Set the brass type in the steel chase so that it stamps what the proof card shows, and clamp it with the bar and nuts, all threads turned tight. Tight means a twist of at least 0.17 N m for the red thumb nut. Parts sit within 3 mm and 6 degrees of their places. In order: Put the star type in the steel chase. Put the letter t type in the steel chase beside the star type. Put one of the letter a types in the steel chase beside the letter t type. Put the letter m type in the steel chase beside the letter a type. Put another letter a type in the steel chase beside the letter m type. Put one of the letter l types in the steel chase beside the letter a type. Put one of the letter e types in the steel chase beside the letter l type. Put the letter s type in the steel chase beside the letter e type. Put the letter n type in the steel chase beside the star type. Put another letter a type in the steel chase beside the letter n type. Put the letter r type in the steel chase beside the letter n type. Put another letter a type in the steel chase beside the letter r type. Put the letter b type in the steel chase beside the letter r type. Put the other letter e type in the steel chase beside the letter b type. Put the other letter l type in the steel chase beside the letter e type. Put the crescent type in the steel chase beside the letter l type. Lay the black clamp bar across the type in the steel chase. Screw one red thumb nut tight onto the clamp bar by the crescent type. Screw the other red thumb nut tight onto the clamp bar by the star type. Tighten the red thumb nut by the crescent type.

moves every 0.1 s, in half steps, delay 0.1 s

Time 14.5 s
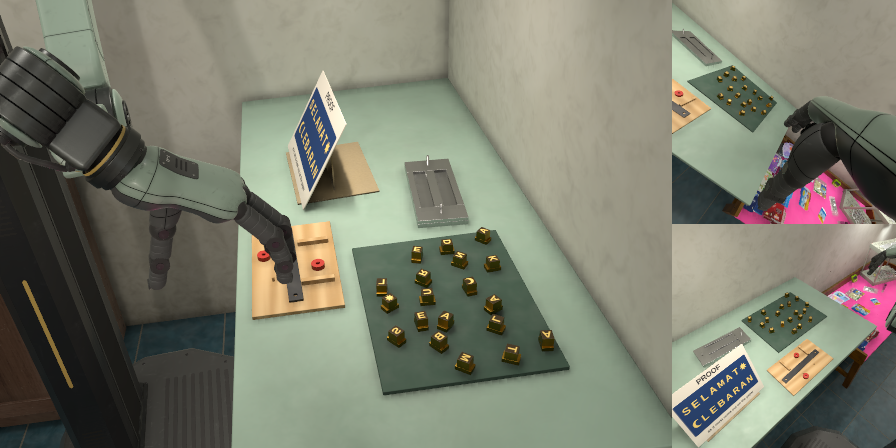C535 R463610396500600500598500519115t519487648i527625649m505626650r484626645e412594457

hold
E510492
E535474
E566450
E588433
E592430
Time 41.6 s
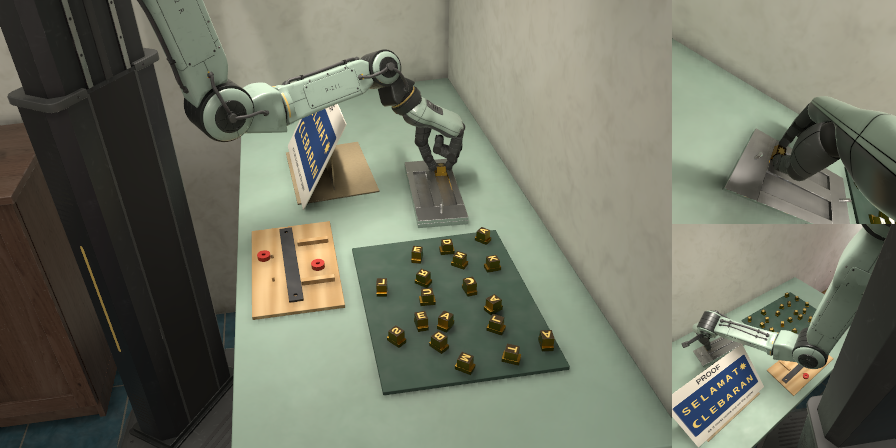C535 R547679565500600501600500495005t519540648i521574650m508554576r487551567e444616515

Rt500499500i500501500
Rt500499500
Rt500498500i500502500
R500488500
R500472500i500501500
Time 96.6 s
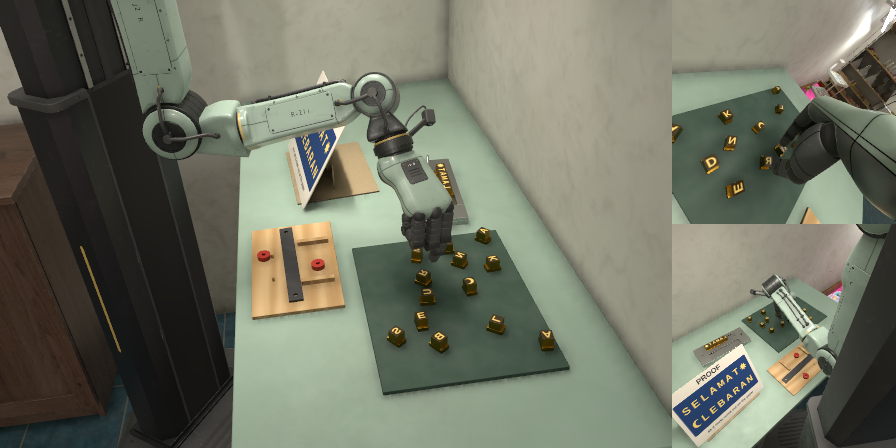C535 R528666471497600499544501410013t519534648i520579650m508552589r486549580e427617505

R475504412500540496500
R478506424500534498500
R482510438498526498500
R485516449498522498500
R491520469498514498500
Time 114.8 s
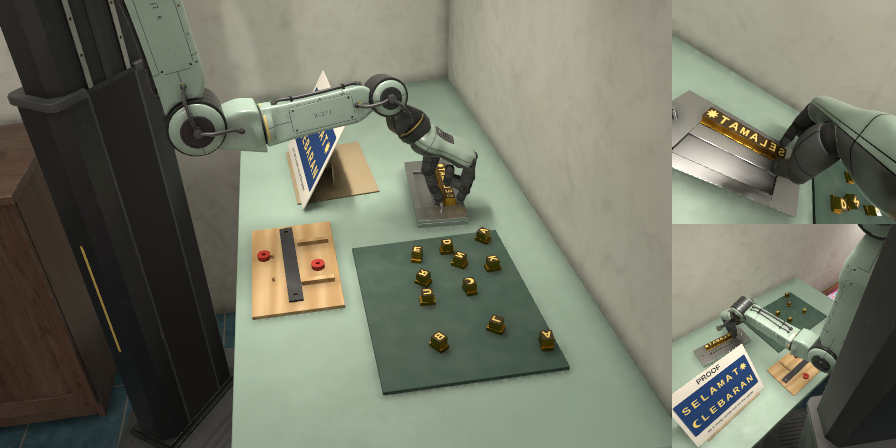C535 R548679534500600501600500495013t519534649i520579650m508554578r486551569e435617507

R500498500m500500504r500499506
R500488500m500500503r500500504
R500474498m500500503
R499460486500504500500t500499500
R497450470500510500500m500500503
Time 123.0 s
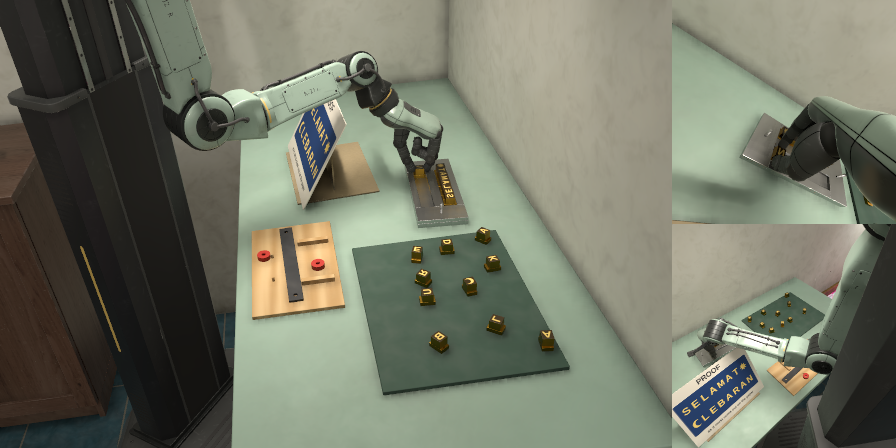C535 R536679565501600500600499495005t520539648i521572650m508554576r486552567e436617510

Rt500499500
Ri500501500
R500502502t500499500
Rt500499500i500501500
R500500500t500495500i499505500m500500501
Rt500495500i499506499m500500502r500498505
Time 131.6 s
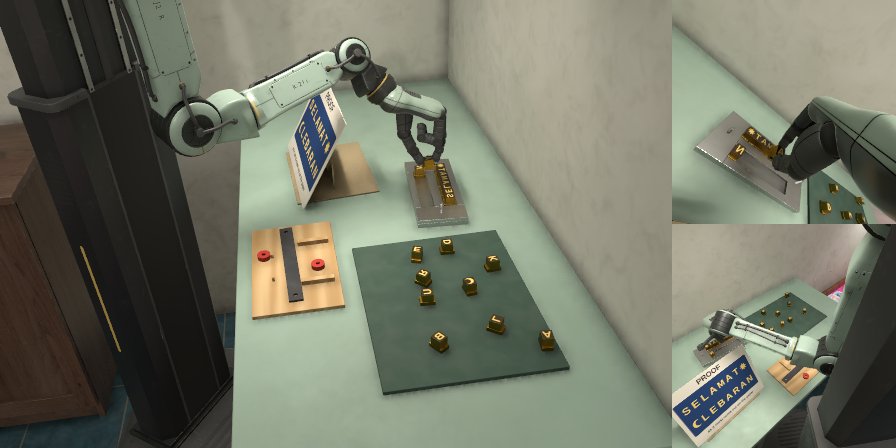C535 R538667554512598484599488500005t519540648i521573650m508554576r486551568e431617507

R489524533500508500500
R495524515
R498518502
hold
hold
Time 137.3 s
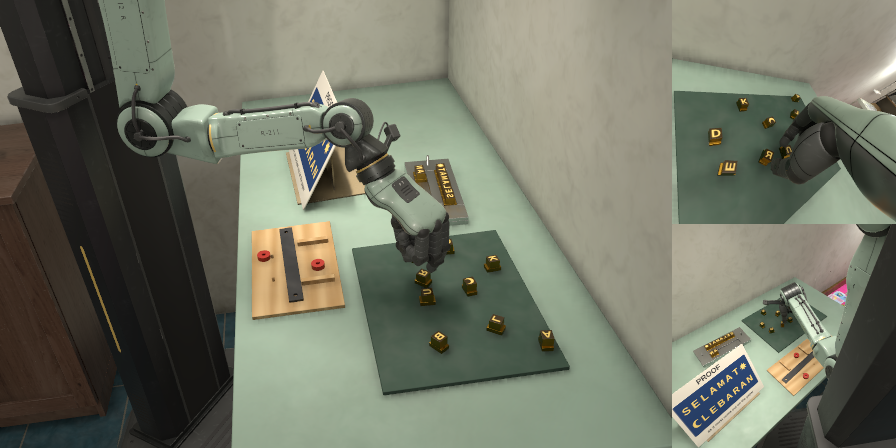C535 R526672472500600501575500434013t520533649i521579650m508552590r486548579e417616508

hold
hold
R502506504
R507514507
R509522507
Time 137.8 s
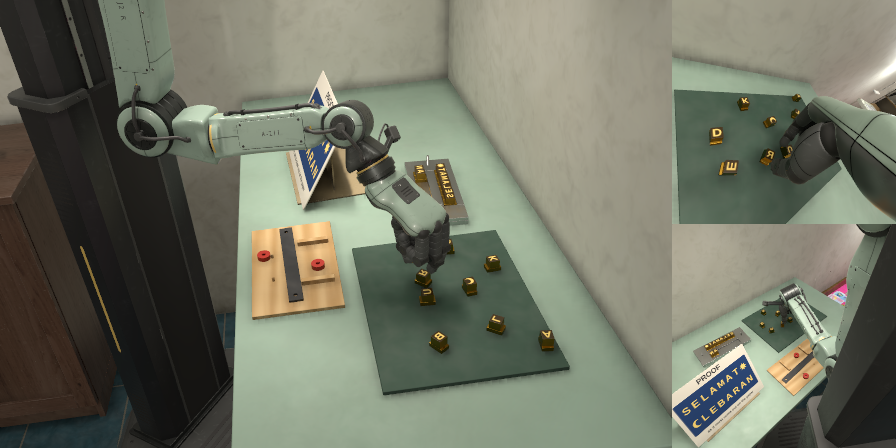C535 R527673473500600500575500434013t520533649i521579650m508552590r486548579e417616508

R507526505
R504524504
R502520502i500498500
R500514500t500504500i500495500
R500508500t500507500i500494500
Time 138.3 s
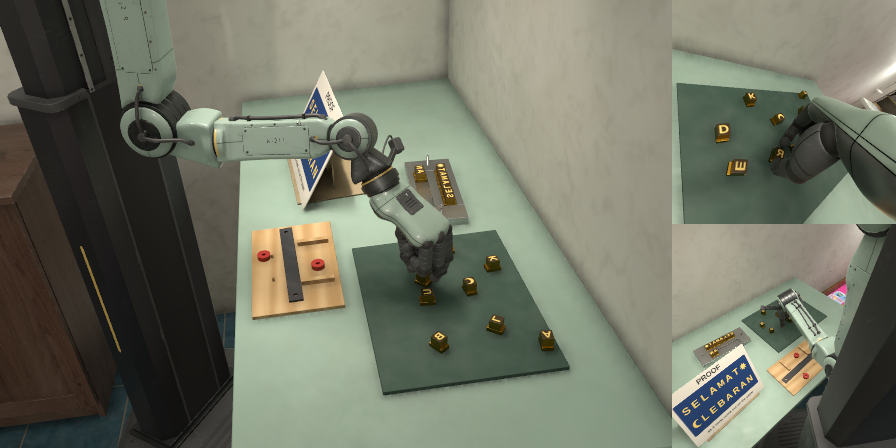C535 R528679474500600500575500434013t520534649i521578650m508552590r486548580e418617507

Rt500510500i501494500
Rt500501500i501494500
Rt500501499i500496499
Rt501505498i501492497m500500497r500501498
Rt501510497i501490496m500499496r500500496
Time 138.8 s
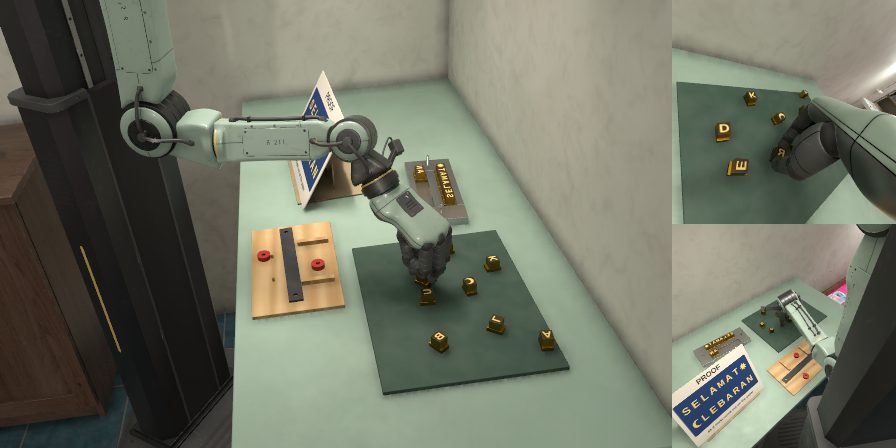C535 R528680474501600500575500434006t519537649i521572651m508552590r486548579e418617507

Ri501491497
Rt501511497m500500496r500500497
R500488500m500500496r500500497
R500474500m500500496r500500497
R501458510500498500500m500500496r500501497
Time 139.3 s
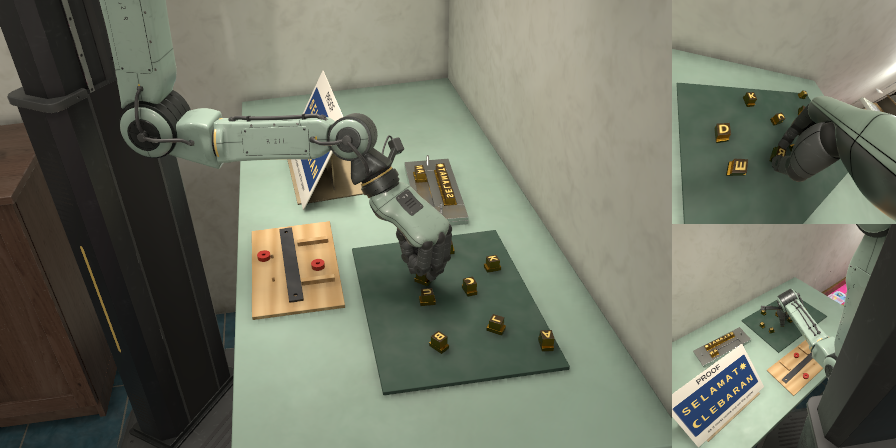C535 R528678474500600500575500434004t520538648i521572650m508552583r486549574e418617507

R503446526500494500500m500500496r500501497
R506452556498488498500
R509468588498480498500m500500497r500501497
R513484607498474498500
R513494613500472496500m500501498r500501498
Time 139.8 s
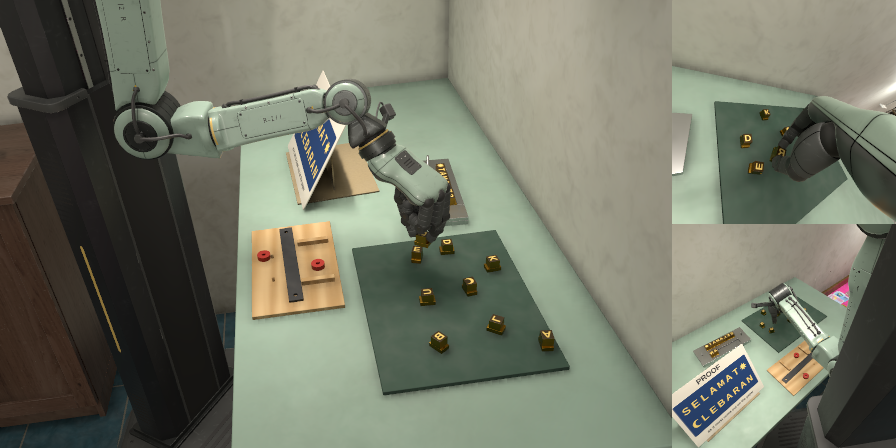C535 R529667489502600499582497443004t519538648i521572650m508552578r486550569e415616506

R514498615500472496500
R512500615500472496500m500502499r500501499
R512500617502470496500
R514500615502470496500
R513500613502472498500
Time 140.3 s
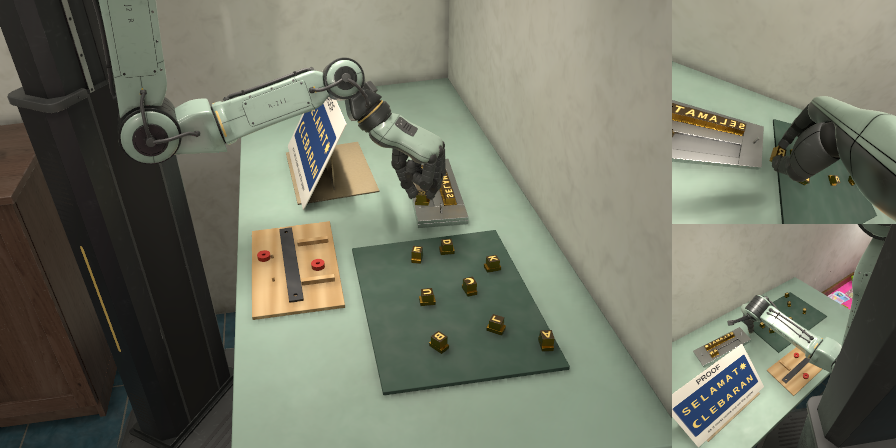C535 R532666521507600497594493467005t519538648i521572650m509554576r486551568e416616502

R513500611502474498500
R512504601502476496500
R509506590504478496500
R507512572504480498500
R506516556502484498500
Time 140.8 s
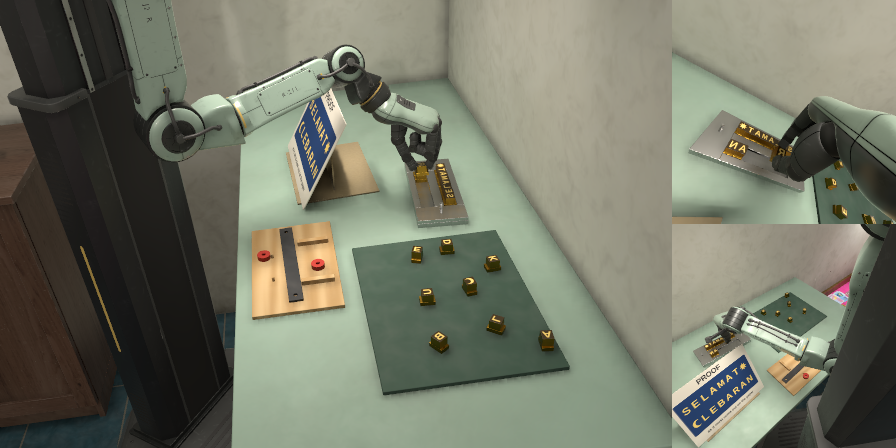C535 R535667548510599499599490489005t519539648i521572650m509554576r486551568e424617503

R504520538
R502524516502496500500
R503516506
R500506500
hold
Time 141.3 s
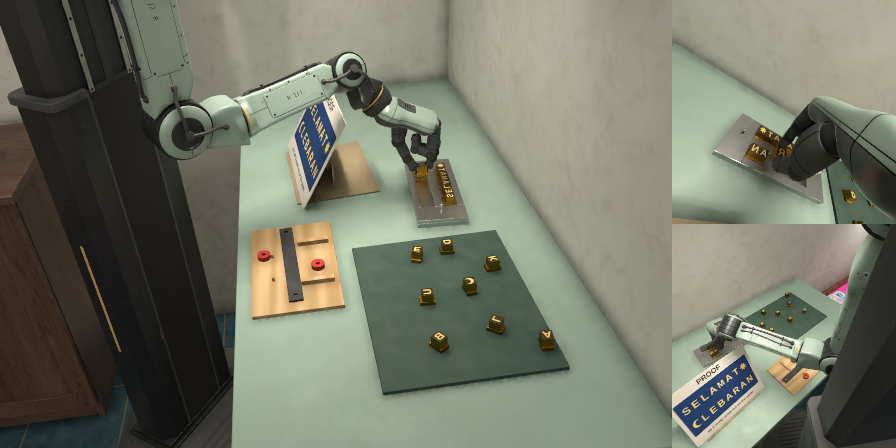C535 R536672555511599500599489495005t519539648i521572650m509554576r486551568e427617504

hold
hold
R500502500
R500506500
R500508500
R500510502
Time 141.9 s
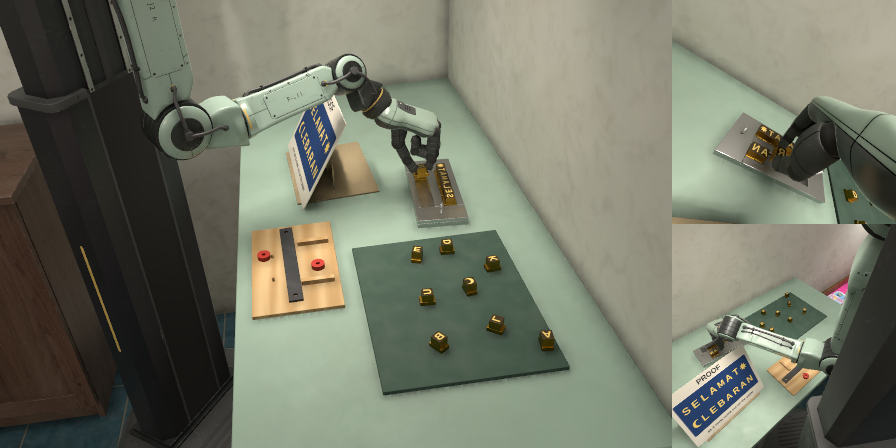C535 R535673555511599501599489495005t519539648i521572650m509554576r486551568e427617504

R500510502
R500510502
R500510500
R500508500
R498508500500500502500
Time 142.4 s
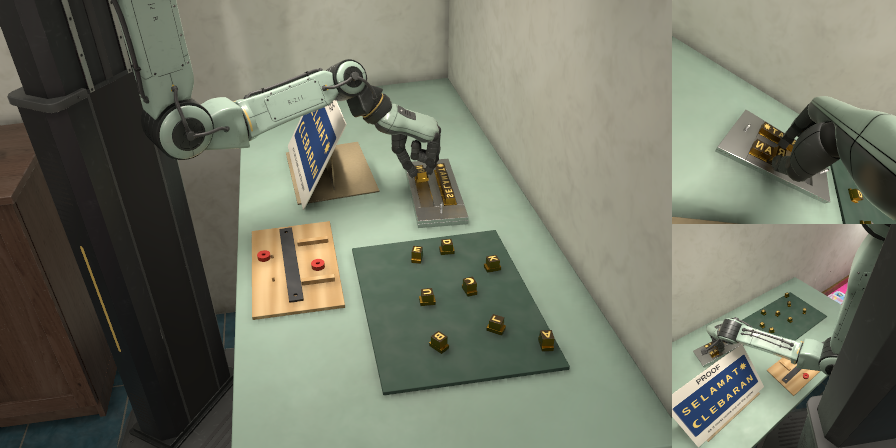C535 R536676555511599501599489495005t519539648i521572650m509554576r486551568e427617504

R496508500500500504500t502510497
R500508500501500508500
R504506502499500512500
R504508502499500512500
R504508504501500510500
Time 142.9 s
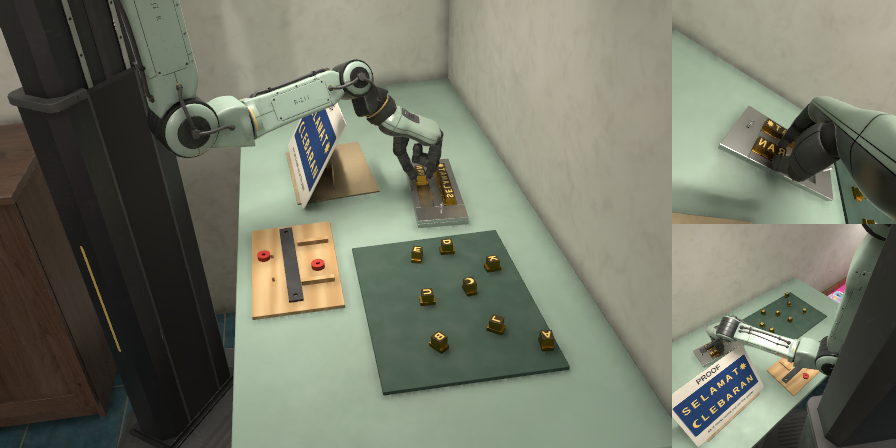C535 R535678556504600500600496495005t520539648i521572650m509554576r486551568e430617506

R502504504501500506500
hold
hold
Rt501506499i501493498
Rt500501500i500498500
Rt500499500i500501500
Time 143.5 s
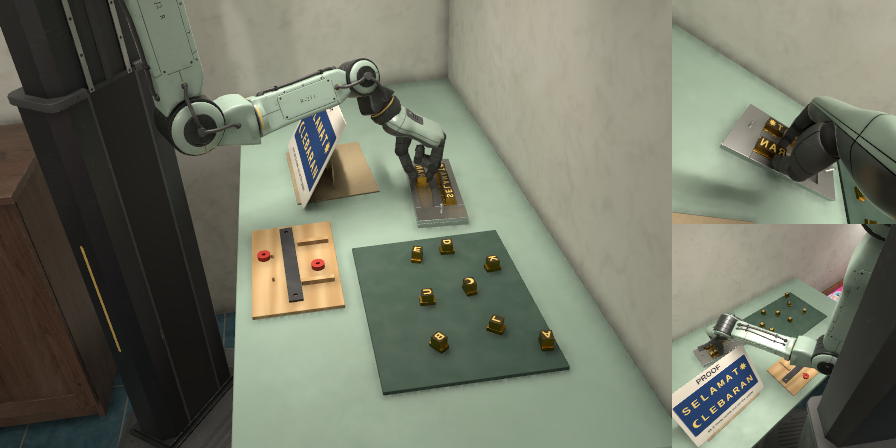C535 R536679556500600500600500495005t520539648i521572650m509554576r486551568e432617507

R500500500
Rt501499500i500501500
Ri500501500
Rt500496500i499504500
hold
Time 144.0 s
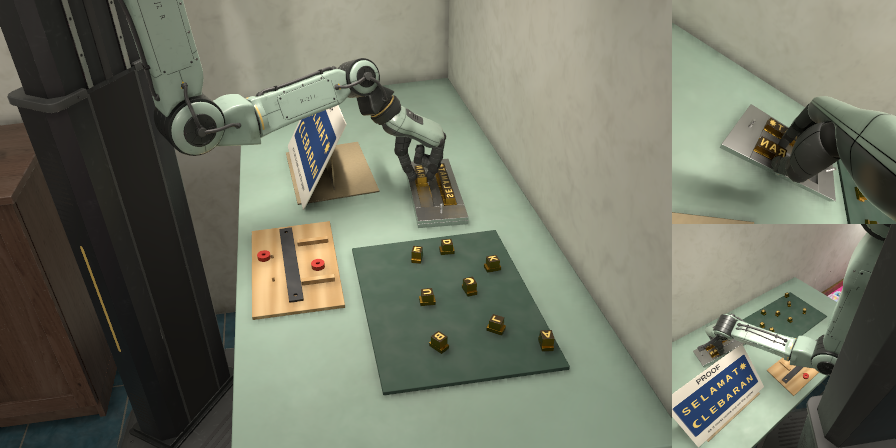C535 R536679556500600501600500495008t520537648i521574650m509554576r486551568e432617507

Rt500497500i499504500m500499502r500499502
Rt500499500m500501504r500498506
R500496500m500500506r500499506
R500482500m500497507r500499507
R501468494500502500500m499498507r500499506
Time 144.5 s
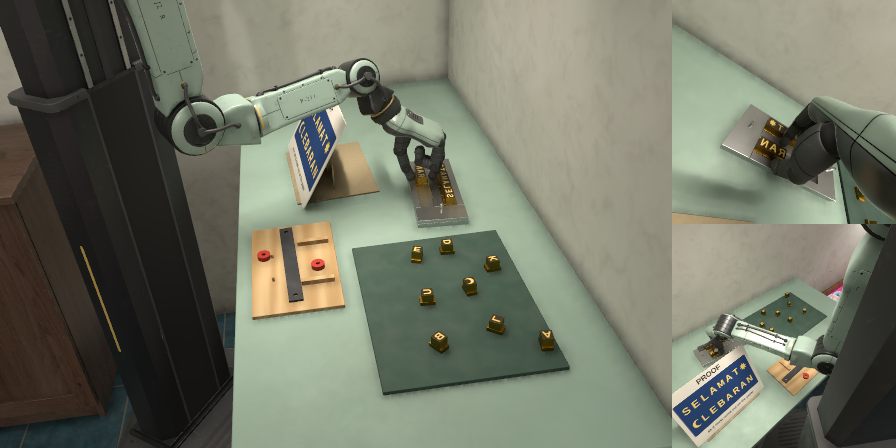C535 R536679556500600501600500495014t519533648i520579650m509554580r486550573e432617507

R504456478502508500500m499500506r500499505
R508452457504516500500
R515462428506526499500m500500503
R519476406506534499500m500500502
R522488395506540499500
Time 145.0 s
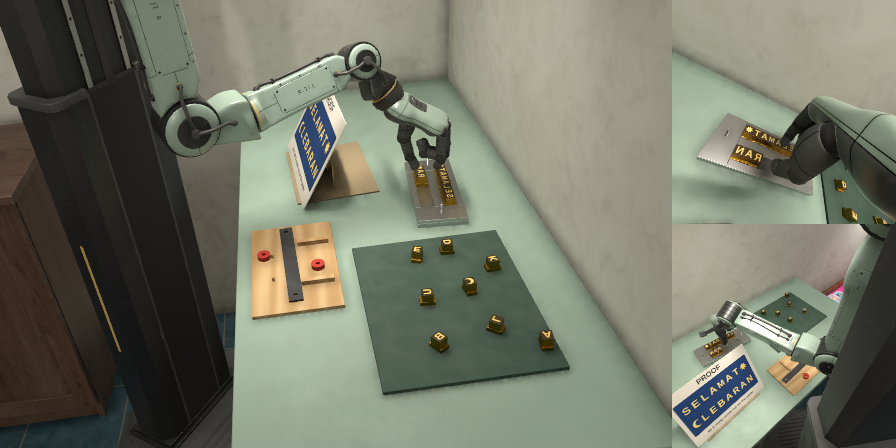C535 R538668547501600504599499483014t519533648i520579651m508553588r486549579e430617506

R523494391508542499500
R523498391508540497500
R521500391506540495500
R521500389504542496500
R523500389504542496500
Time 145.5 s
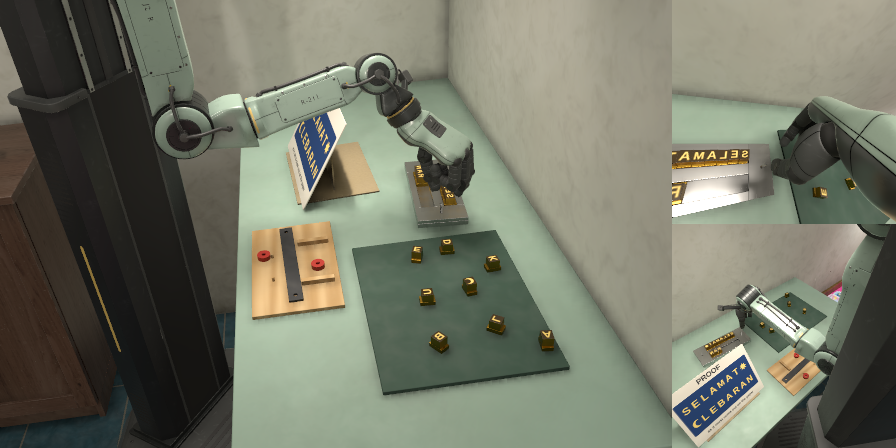C535 R545666518505599511585501448014t519533648i520579650m508552589r486549579e430617505

R523502391505542493500
R521502393505542493500
R521500393503540494500
R521500391501540494500
R521502391501542494500
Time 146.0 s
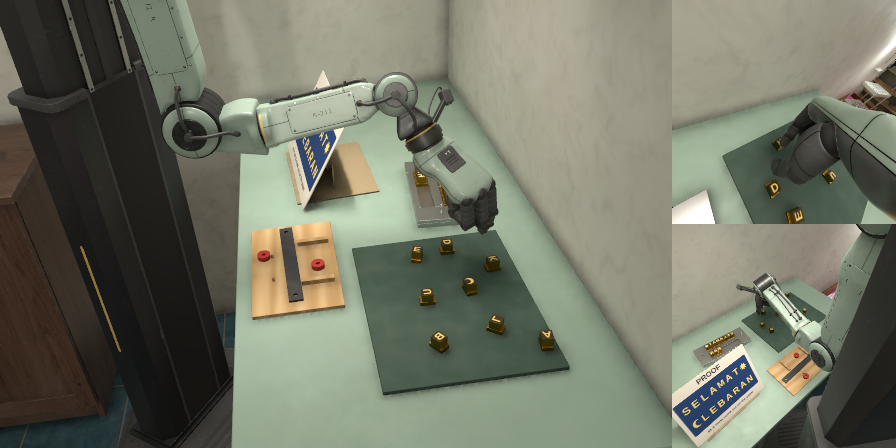C535 R552666488515598514559503419014t519533648i520579650m508553589r486549579e436617505

R521500393501542492500
R521500393501542492500
R521500393501540492500
R522502397501540492500
R520504403499538492500
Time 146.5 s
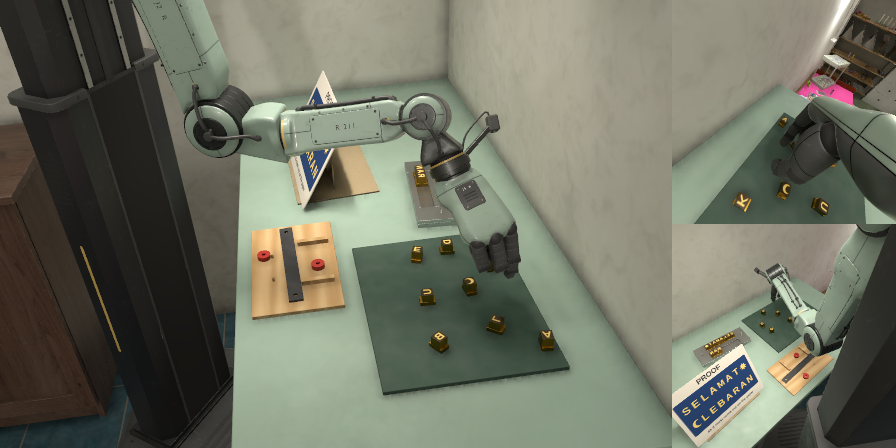C535 R559666458526596510524503403014t519533648i520579650m508553589r486549579e448615501

R519506414497534494500
R515510426497530494500
R512516442499522494500
R510522459500516496500
R506524477498510498500
